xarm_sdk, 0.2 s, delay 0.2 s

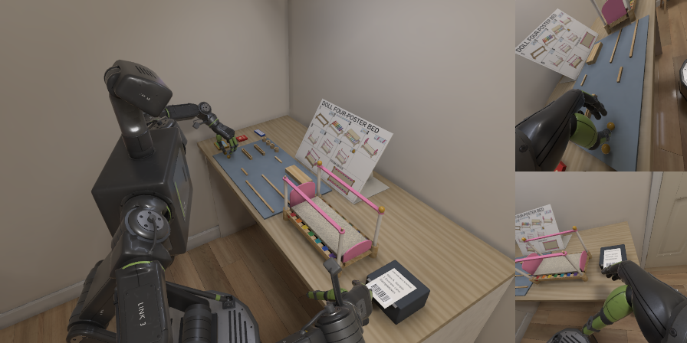R 447 -286 181, -25 71 -66, 97 18 -17, 96, tips 15 -12 123, 21 106 124, 4 106 125, -13 107 122, -28 104 102. L 203 621 52, 3 -1 -100, -88 47 -3, 25, tips 15 -27 124, 24 -67 125, 6 -67 125, -10 -40 66, -22 -39 59. Base. Camera 271 -718 839, 4 82 -57, 99 -10 -7
right.set_servo_cartesian([446.8, -285.6, 180.9, -165.1, -47.0, 89.8])
right.set_gripper_position(850)
right.move_thumb(15.0, -12.0, 123.1)
right.move_index(21.1, 105.6, 124.2)
right.move_middle(4.0, 106.3, 125.3)
right.move_ring(-12.5, 106.7, 121.6)
right.move_little(-28.1, 104.4, 102.2)
left.set_servo_cartesian([202.7, 620.6, 51.6, -178.0, 0.3, -117.9])
left.set_gripper_position(218)
left.move_thumb(14.9, -27.2, 123.9)
left.move_index(23.6, -66.6, 125.1)
left.move_middle(5.9, -67.1, 125.2)
left.move_ring(-10.1, -40.2, 66.1)
left.move_little(-21.7, -38.8, 59.3)
base.move(0.0, 0.0, 0.0)

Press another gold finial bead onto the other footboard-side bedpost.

right.set_servo_cartesian([446.6, -285.5, 181.0, -165.0, -47.1, 89.7])
left.set_servo_cartesian([202.8, 619.1, 32.0, -178.3, -0.1, -117.4])
left.set_gripper_position(217)
left.move_thumb(14.9, -27.0, 123.9)
left.move_index(23.5, -66.4, 124.8)
left.move_middle(5.9, -67.6, 125.2)
left.move_ring(-10.2, -41.0, 65.9)
left.move_little(-21.4, -38.8, 59.3)
base.move(0.0, -0.1, 0.0)
